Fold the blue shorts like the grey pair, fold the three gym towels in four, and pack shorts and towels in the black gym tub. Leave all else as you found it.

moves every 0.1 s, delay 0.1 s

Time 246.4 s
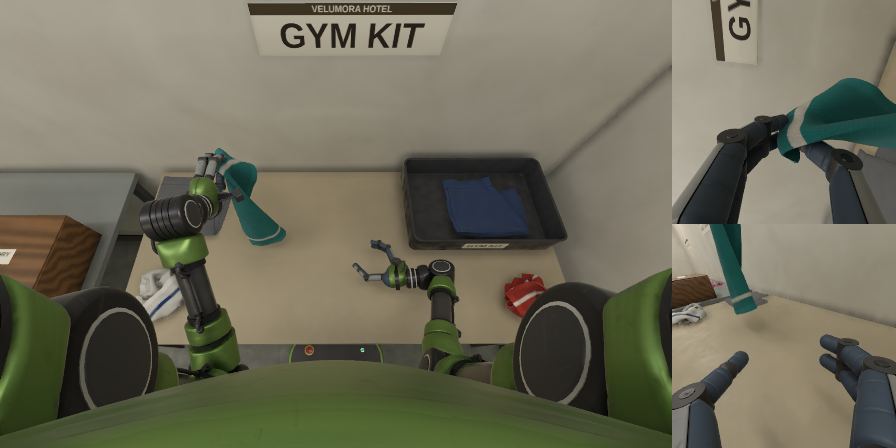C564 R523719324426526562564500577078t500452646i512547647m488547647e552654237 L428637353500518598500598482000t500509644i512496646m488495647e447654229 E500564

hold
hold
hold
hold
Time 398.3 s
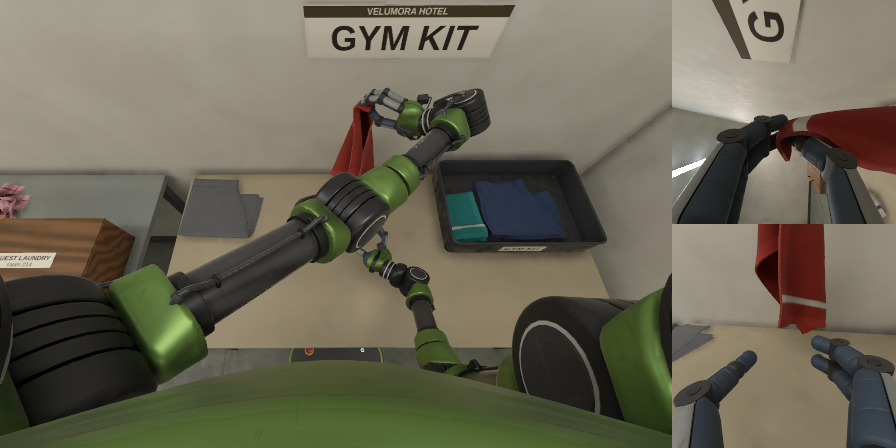C564 R525718352470518594595500531059t500461645i512537646m488537647e555653239 L520623395414500551500600500000t500506645i512496646m488495647e506601307 E500564

hold
hold
hold
hold
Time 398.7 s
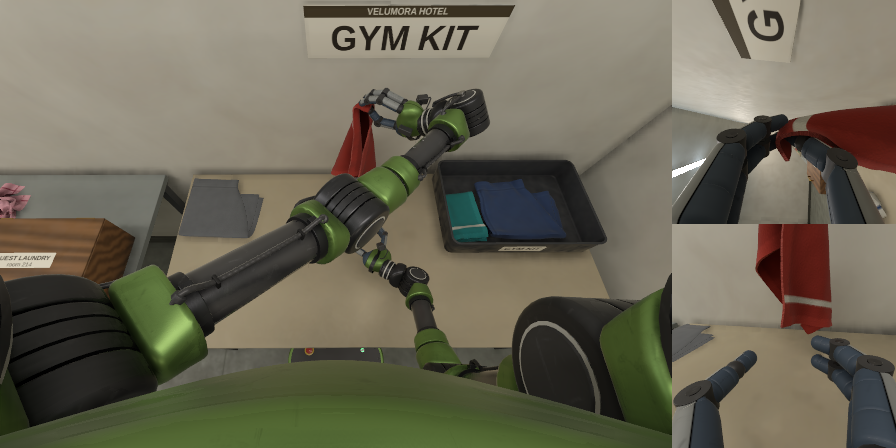C564 R524718352470518594595500531059t500461645i512537646m488537647e555653239 L520624395414500551500600500000t500506645i512496646m488495647e505602306 E500564

hold
hold
hold
hold
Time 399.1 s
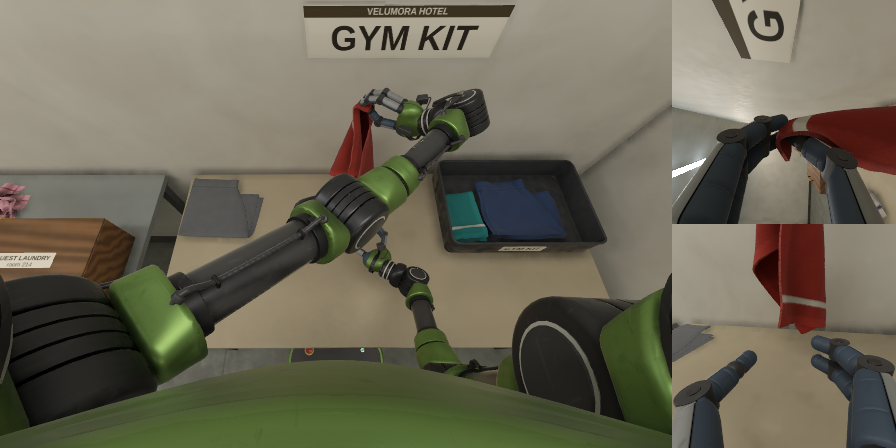C564 R524718352470518594595500531059t500461645i512537646m488537647e555653239 L520624395414500551500600500000t500506645i512496646m488495647e505602306 E500564

hold
hold
hold
hold
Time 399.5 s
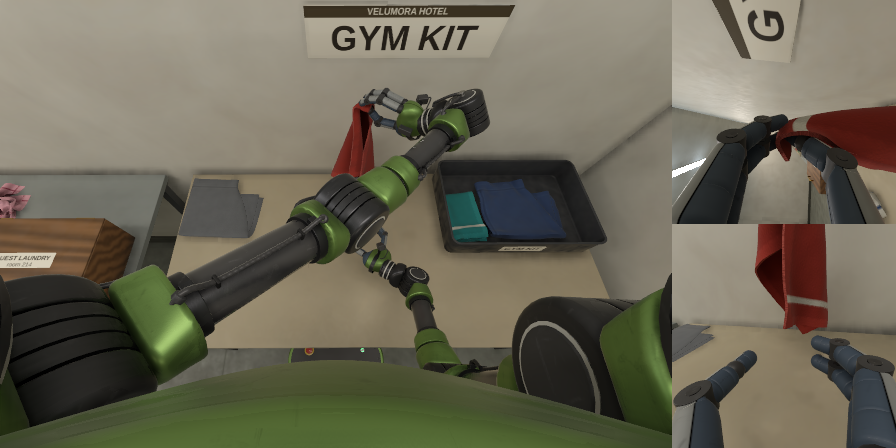C564 R524718352470518594595500531059t500461645i512537646m488537647e555653239 L520623395414500551500600500000t500506645i512496646m488495647e505602306 E500564

hold
hold
hold
hold
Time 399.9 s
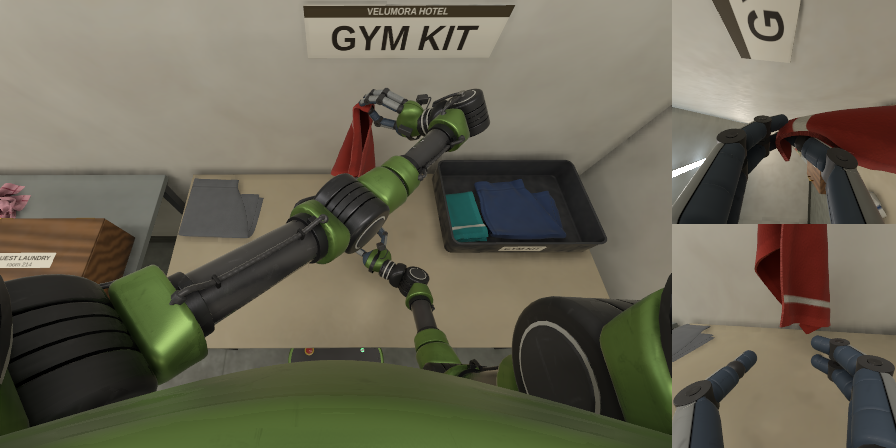C564 R524718352470518594595500531059t500461645i512537646m488537647e555653239 L520623395414500551500600500000t500506645i512496646m488495647e505602306 E500564

hold
hold
hold
hold
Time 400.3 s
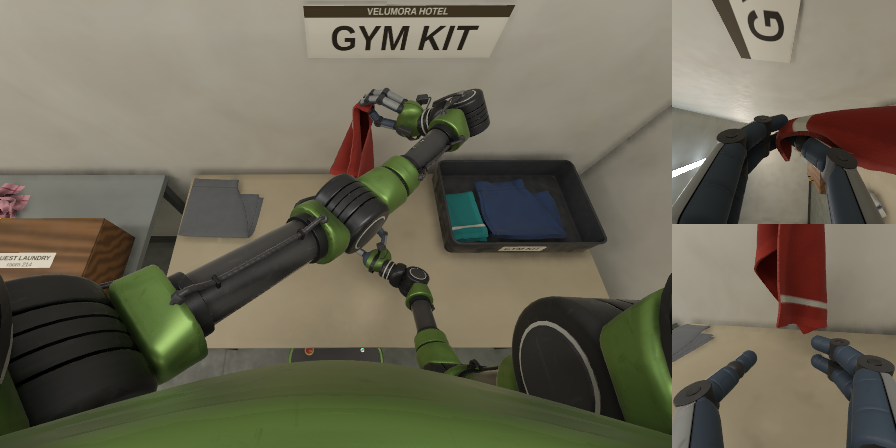C564 R524718352470518594595500531059t500461645i512537646m488537647e555653239 L520623395414500551500600500000t500506645i512496646m488495647e505602306 E500564

hold
hold
hold
hold
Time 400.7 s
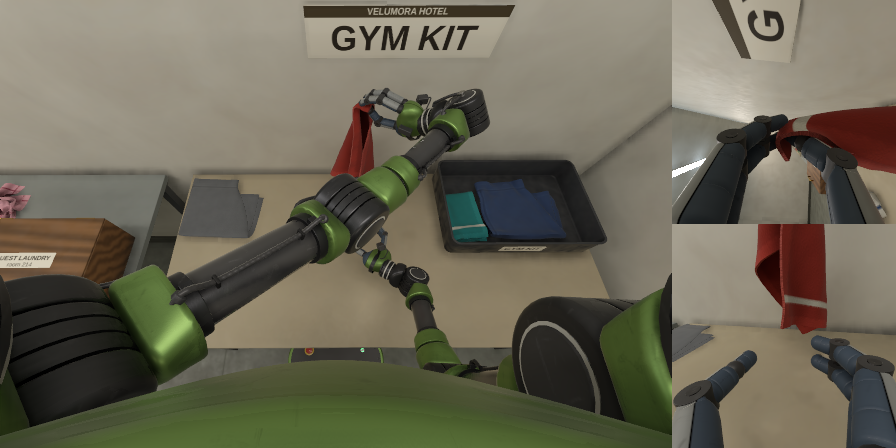C564 R524718352470518594595500531059t500461645i512537646m488537647e555653239 L520623395414500551500600500000t500506645i512496646m488495647e505602306 E500564

hold
hold
hold
hold
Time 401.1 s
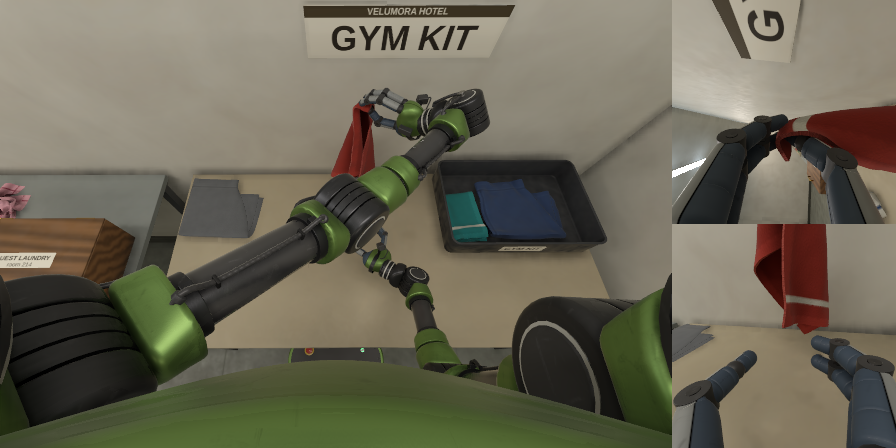C564 R524718352470518594595500531059t500461645i512537646m488537647e555653239 L520623395414500551500600500000t500506645i512496646m488495647e505602306 E500564

hold
hold
hold
hold
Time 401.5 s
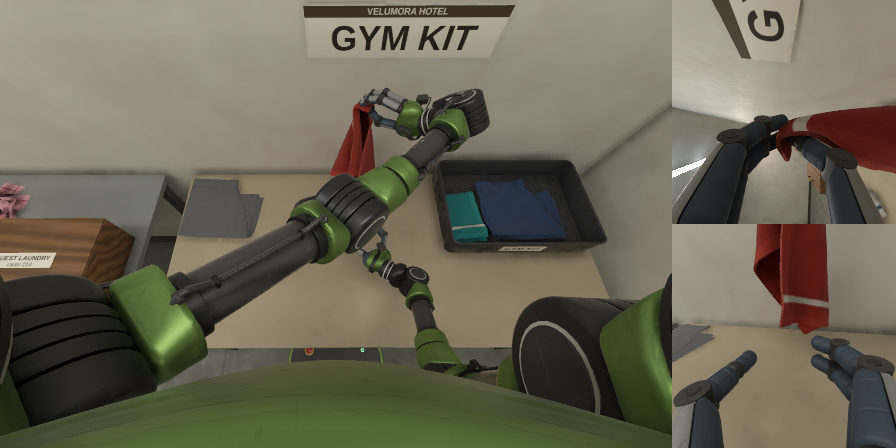C564 R524718352470518594595500531059t500461645i512537646m488537647e555653239 L520623395414500551500600500000t500506645i512496646m488495647e505602306 E500564

hold
hold
hold
hold
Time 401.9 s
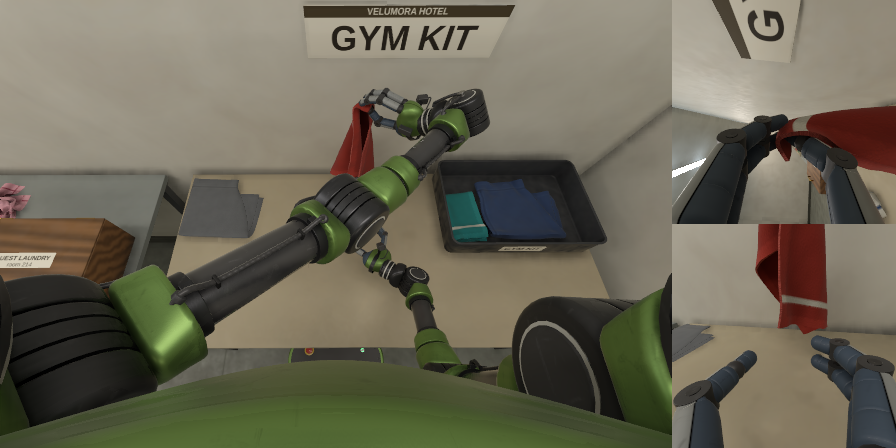C564 R524718352470518594595500531059t500461645i512537646m488537647e555653239 L520623395414500551500600500000t500506645i512496646m488495647e505602306 E500564

hold
R494498508501503500500t500505500i500495500m500495500
R490497517501506500500
R485496525501509500500t500505500i500495500m500495500
R483496527500510500500t500503500
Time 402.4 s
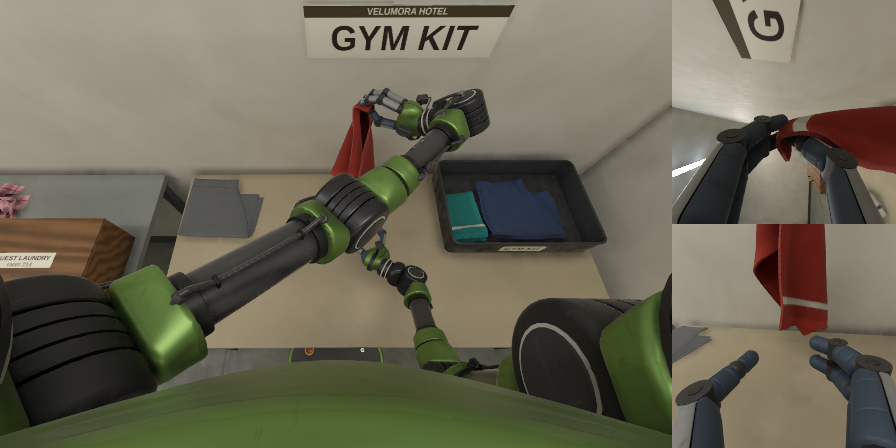C564 R523718355472517595596500528053t500464645i512535647m488534647e555653240 L520623395414500551500600500000t500506645i512496646m488495647e505602306 E500564

R482495528500510500500t500513497i500490498m500490498
R484496525500509500500t500505499i500496499m500496499
R489497516500506500500t500499500i500500501m500501500
R494498507i500504501m500504501
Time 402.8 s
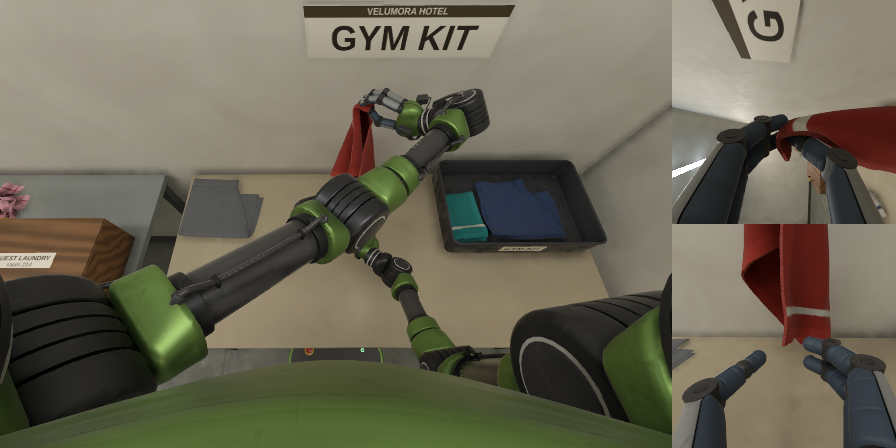C564 R518717364484517597599500517037t500473644i512527645m488527646e556654246 L520624395414500551500600500000t500506645i512496646m488495647e505602306 E500564

Rt500496501i500503501
hold
hold
hold
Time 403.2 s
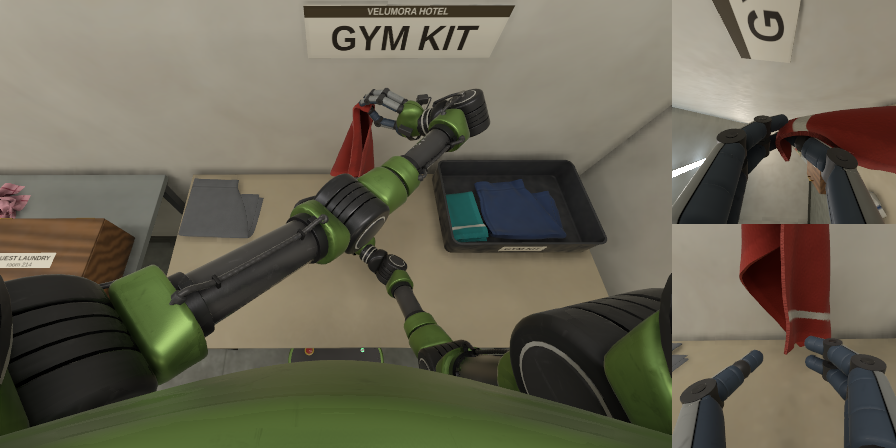C564 R517716366486517598599500514045t500468645i512531647m488531647e555654247 L520623395414500551500600500000t500506645i512496646m488495647e505602306 E500564

hold
hold
hold
hold
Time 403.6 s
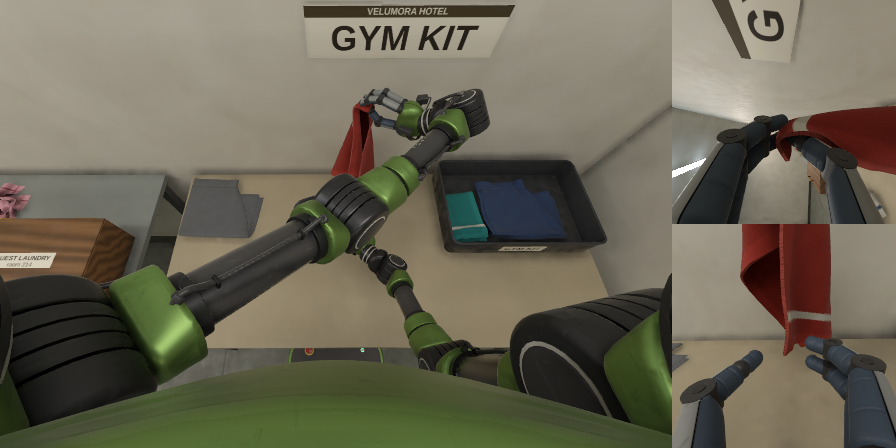C564 R517716366486517598599500514046t500468645i512531647m488531647e555654247 L520624395414500551500600500000t500506645i512496646m488495647e505602306 E500564

hold
hold
hold
hold
